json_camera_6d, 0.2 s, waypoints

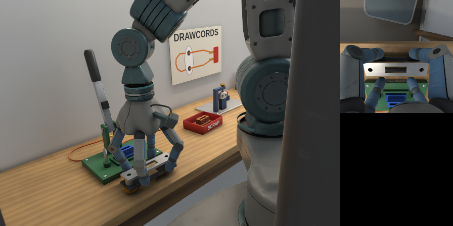R -49 117 569, 7 93 35, -99 4 10, 76, tips 0 -47 158, 48 0 157, 0 48 157, -48 0 157. Camera 1197, -7 -93 -35
{"arm": {"position": [-0.049, 0.117, 0.569], "rotation": [-0.076, 0.358, -0.931, -0.995, 0.039, 0.096], "gripper": 0.076, "thumb": [0.000, -0.047, 0.158], "index": [0.048, 0.000, 0.157], "middle": [0.000, 0.048, 0.157], "ring": [-0.048, 0.000, 0.157]}}

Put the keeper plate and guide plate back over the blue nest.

{"arm": {"position": [-0.047, 0.130, 0.575], "rotation": [-0.077, 0.358, -0.930, -0.995, 0.037, 0.096], "gripper": 0.068, "thumb": [0.000, -0.042, 0.158], "index": [0.043, 0.000, 0.157], "middle": [0.000, 0.044, 0.157], "ring": [-0.043, 0.000, 0.157]}}
